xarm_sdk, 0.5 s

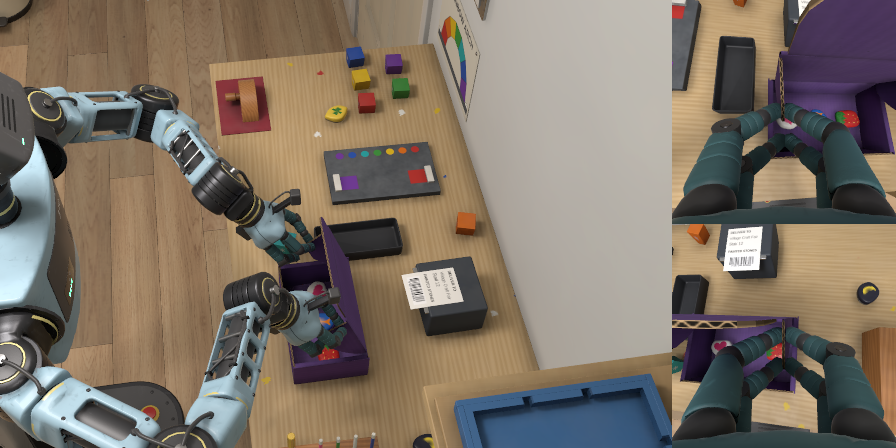R 526 -105 157, 57 12 -81, 7 -99 -10, 0, tips 19 -6 130, 19 7 130, -19 7 130, -19 -7 130. L 503 83 139, 61 -9 -78, -3 -99 10, 0, tips 19 5 130, 19 -8 130, -19 -4 130, -19 6 130. Base. Camera 378 -852 1492, 12 58 -80, 99 -16 2
right.set_servo_cartesian([526.3, -104.6, 157.1, -172.7, -35.1, -0.2])
right.set_gripper_position(0)
right.move_thumb(18.6, -6.0, 130.0)
right.move_index(18.6, 7.2, 130.3)
right.move_middle(-18.6, 6.6, 130.0)
right.move_ring(-18.6, -6.5, 130.3)
left.set_servo_cartesian([503.0, 83.3, 138.7, 173.0, -37.8, 2.5])
left.set_gripper_position(0)
left.move_thumb(18.7, 4.7, 130.4)
left.move_index(18.6, -8.2, 130.4)
left.move_middle(-18.6, -3.9, 130.4)
left.move_ring(-18.6, 6.3, 130.2)
base.move(0.0, 0.0, 0.0)

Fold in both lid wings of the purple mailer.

right.set_servo_cartesian([504.9, -109.4, 131.2, -168.1, -54.0, -5.7])
right.move_thumb(18.6, 8.6, 122.2)
right.move_index(18.6, -16.6, 116.1)
right.move_middle(-18.6, -15.9, 116.2)
right.move_ring(-18.6, 15.6, 117.1)
left.set_servo_cartesian([484.4, 80.1, 104.5, 168.3, -56.1, 6.8])
left.move_thumb(18.6, -10.3, 122.2)
left.move_index(17.6, 16.4, 115.7)
left.move_middle(-18.6, 19.2, 116.1)
left.move_ring(-18.6, -16.1, 116.6)
